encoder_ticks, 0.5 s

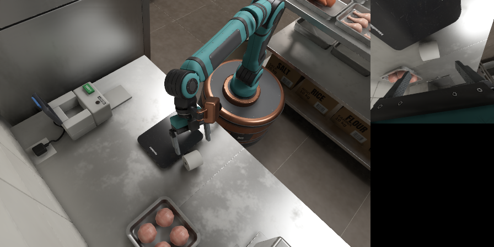R joints -9 17 76 31 75 -72, 851 235 124, 14 52 -84, -97 25 0, 110. Camera 1193 446 906, -41 -32 -86, -73 68 10
1947,2240,2910,2398,2902,1234,110

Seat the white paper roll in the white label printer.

1931,2252,2936,2402,2866,1222,70
